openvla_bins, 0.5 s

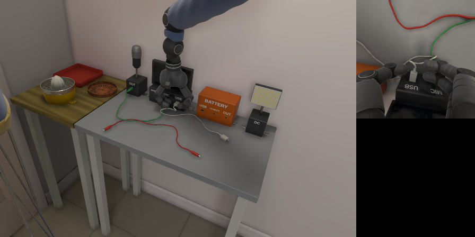R -19 -52 1085, 0 81 59, -94 -20 26, 33, tips 0 -28 159, 15 27 160, -15 28 160. Base. Camera 1415, 8 -82 -57

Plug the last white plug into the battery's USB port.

131 120 98 130 120 133 56 128 128 128 128 128 128 128 125 127 128 128 128
